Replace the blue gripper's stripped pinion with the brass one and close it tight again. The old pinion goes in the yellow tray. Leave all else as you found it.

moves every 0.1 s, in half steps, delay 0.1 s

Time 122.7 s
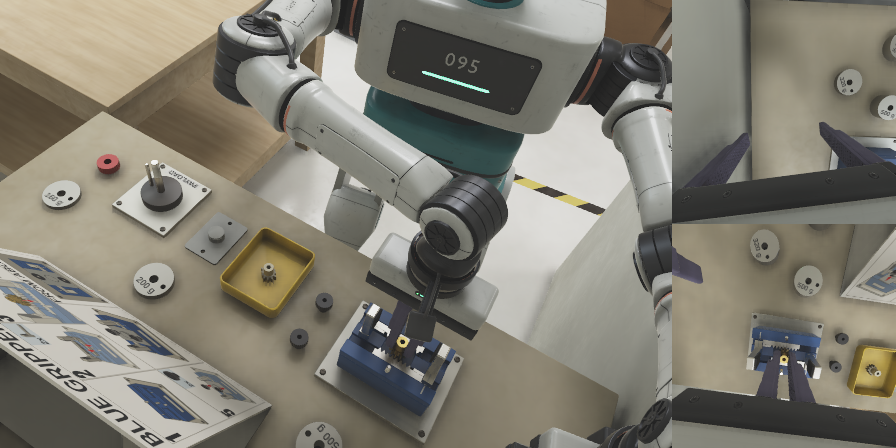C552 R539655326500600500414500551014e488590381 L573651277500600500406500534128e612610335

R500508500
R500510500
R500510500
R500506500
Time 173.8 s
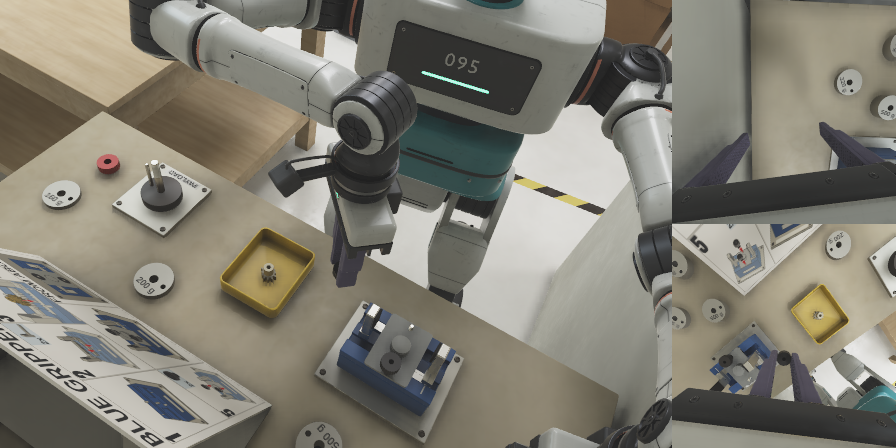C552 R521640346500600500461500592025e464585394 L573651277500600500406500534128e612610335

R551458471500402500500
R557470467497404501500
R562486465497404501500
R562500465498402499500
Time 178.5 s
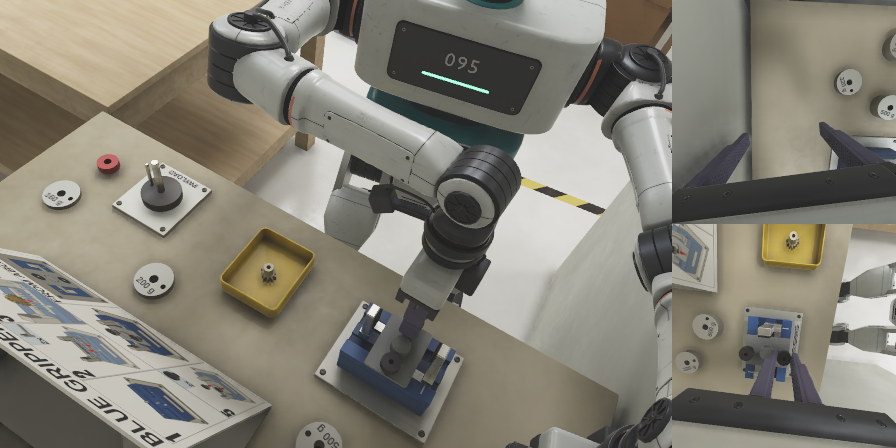C552 R544652334500600500569500572025e486589382 L573651277500600500406500534128e612611335

R500504500500606500500
R500504500500606500500e503484503
R500504500501604498500
R500504500501604498500
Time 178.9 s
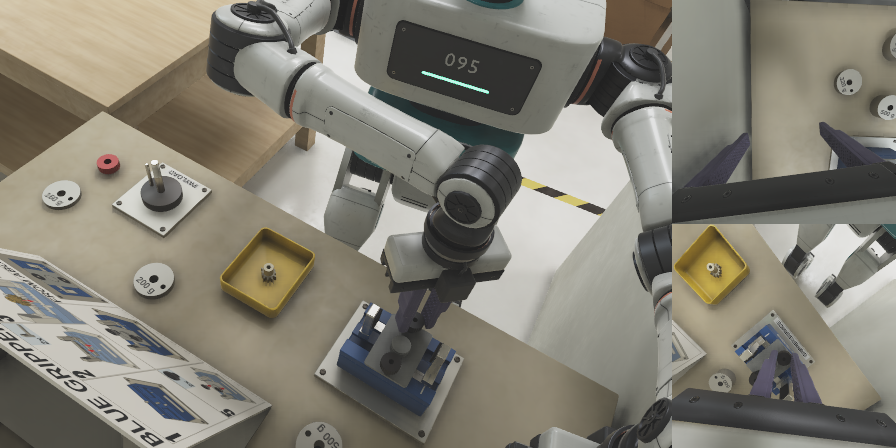C552 R544652334500600499600500501025e486586382 L573651277500600500406500534128e612610335

R500504500500606500500
R500504500500606500500
R500504500500604500500
R500504500500604500500
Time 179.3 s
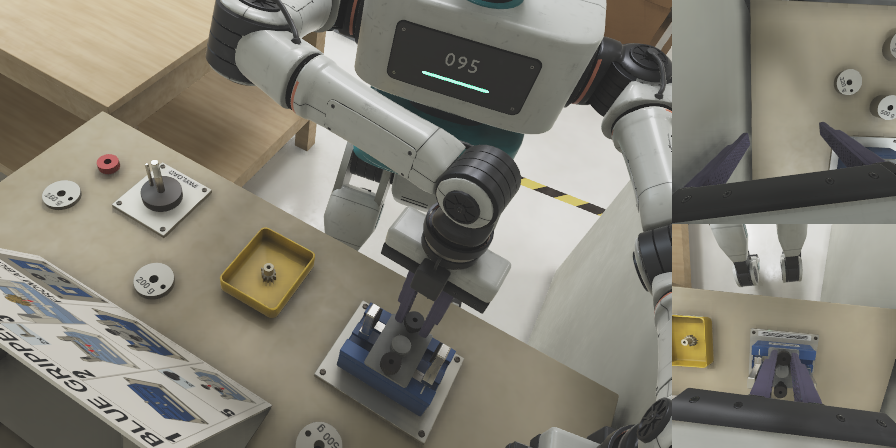C552 R544652334500600499571500430025e487583383 L573651277500600500406500534128e612611335

R500504500500606500500
R500504500500606500500
R500504500501598498515e509480504
R500504500500560500508
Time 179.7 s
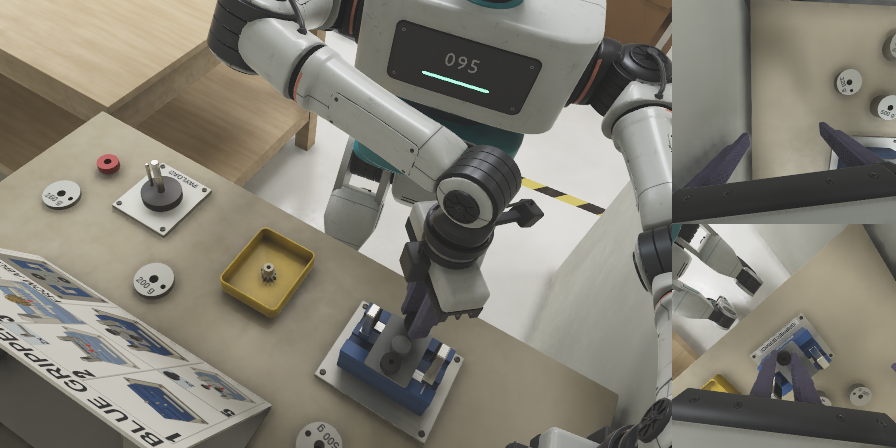C552 R544652334500600499501499400025e488579384 L573651277500600500406500534128e612611335

R500504500500522500500
hold
hold
hold
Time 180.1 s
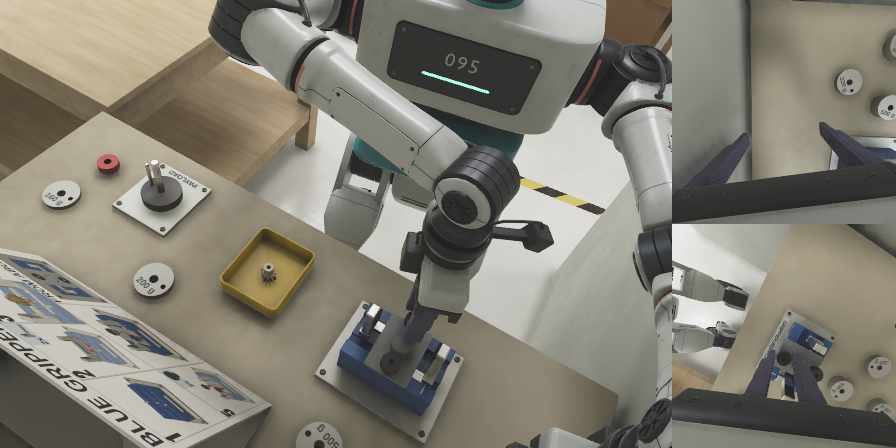C552 R544653333500600500482500402033e488578384 L573651277500600500406500534128e612611335

R502498501500498500500
R502498501500488500500
R500496500500472500500
R500498500500440500500
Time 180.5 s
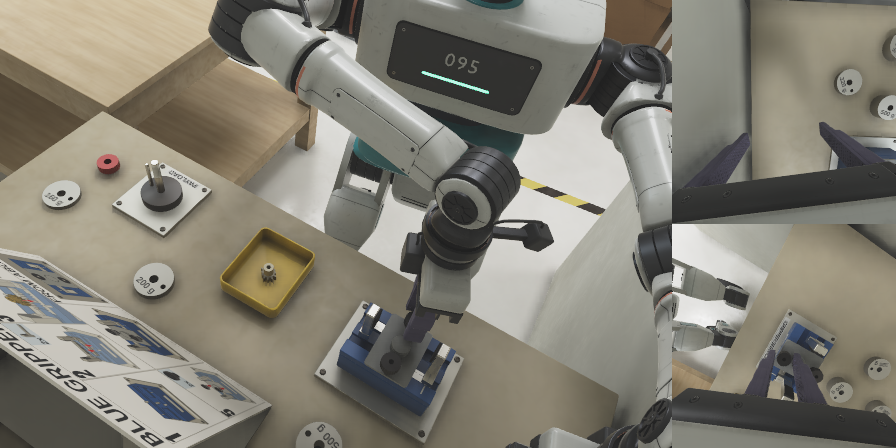C552 R544652334500600500489500401033e488579384 L573651277500600500406500534128e612611335

R500500500500410500500
R498500499499396502500
R498500499500392500500
R500500500500392500500
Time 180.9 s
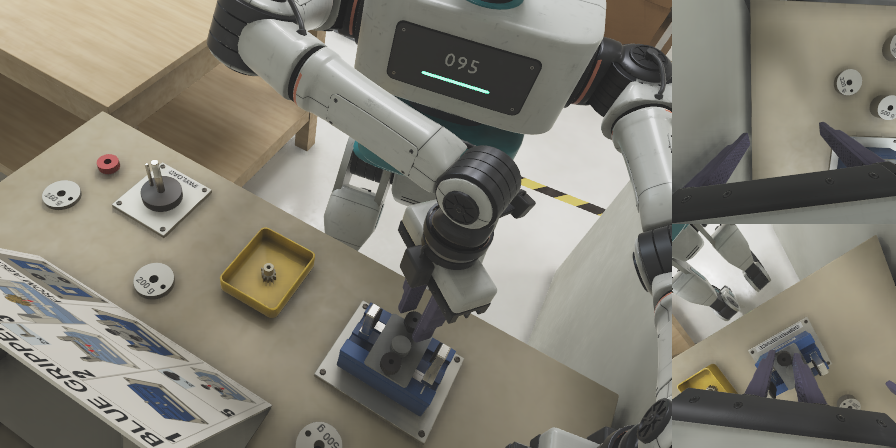C552 R544652334500600500554500416033e487582383 L573651277500600500406500534128e612611335

R500502500500394500500
R500500500500394500500
R500500500500392500500
R500500500500392500500
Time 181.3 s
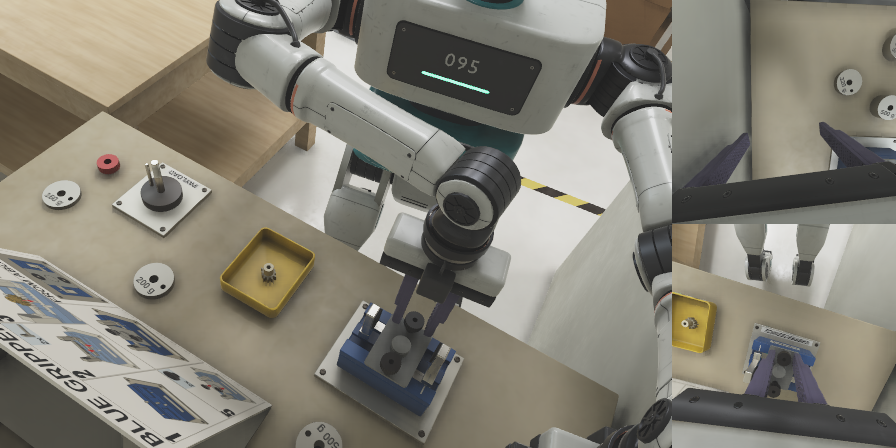C552 R544652334500600500600500492033e486586382 L573651277500600500406500534128e612611335

R500500500498394499500
R500500500498394499500
R500500500499392502500
R500502500499392502500
